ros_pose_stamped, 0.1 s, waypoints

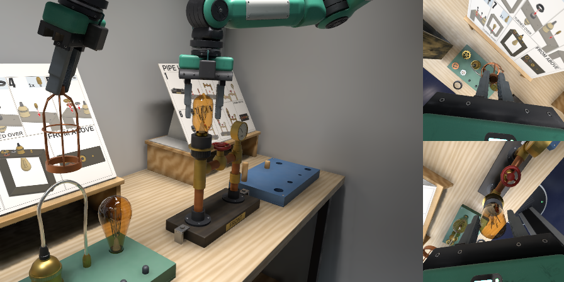R 428 118 293, 0 1 -100, -41 -91 0, 55. L 407 407 359, 20 28 -94, 81 -58 0, 17. Base. Camera -176 481 427, 81 -52 -27, -53 -85 5
right_pose: {position: {x: 0.4282, y: 0.1181, z: 0.2927}, orientation: {x: -0.977, y: 0.212, z: 0.002, w: 0.002}}
right_gripper: {position: 0.0546}
left_pose: {position: {x: 0.4066, y: 0.4070, z: 0.3588}, orientation: {x: -0.875, y: -0.451, z: -0.155, w: 0.080}}
left_gripper: {position: 0.0166}
base: {forward: 0.0000, left: 0.0000, turn_left: 0.000}

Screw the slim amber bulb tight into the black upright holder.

right_pose: {position: {x: 0.4285, y: 0.1178, z: 0.2931}, orientation: {x: -0.967, y: -0.254, z: 0.000, w: 0.002}}
left_pose: {position: {x: 0.4065, y: 0.4064, z: 0.3593}, orientation: {x: -0.875, y: -0.451, z: -0.155, w: 0.080}}
left_gripper: {position: 0.0000}
base: {forward: 0.0003, left: 0.0004, turn_left: 0.000}
